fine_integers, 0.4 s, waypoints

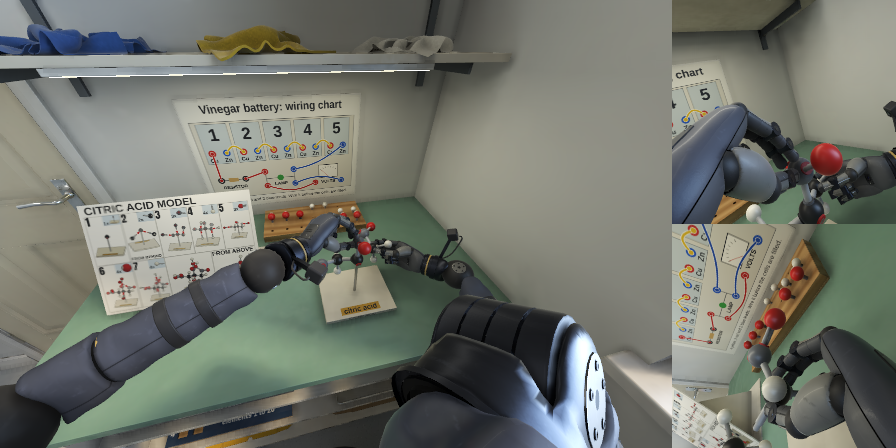R 389 -464 114, 66 74 10, 71 -59 -39, 23, tips 16 27 124, 24 65 125, 7 65 126, -10 43 56, -22 42 51. L 380 -345 226, -15 -73 -67, -40 66 -63, 4, tips 15 -37 125, 23 -56 125, 7 -57 125, -10 -41 66, -22 -39 60. Base. Head -42 38. Camera 114 -58 582, 58 -52 -62, -67 -74 0
38899,-46364,11359,-16297,-3655,-15090,2325,1553,2656,12446,2356,6468,12531,665,6494,12567,-993,4287,5578,-2166,4153,5109,38012,-34533,22649,4553,-25861,10848,446,1467,-3688,12457,2347,-5618,12530,652,-5651,12509,-958,-4065,6627,-2163,-3867,5965,0,0,0,-7316,6694

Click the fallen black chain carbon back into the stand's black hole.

36898,-44712,12194,-15274,-2501,-17074,847,1652,5056,11646,2183,5308,12155,565,5094,11967,-1006,4316,5555,-2098,4072,5200,38045,-34544,22631,4561,-25861,10851,457,1492,-3708,12426,2348,-5638,12536,659,-5595,12522,-960,-4071,6640,-2126,-3901,5999,-3,0,1,-7301,6692
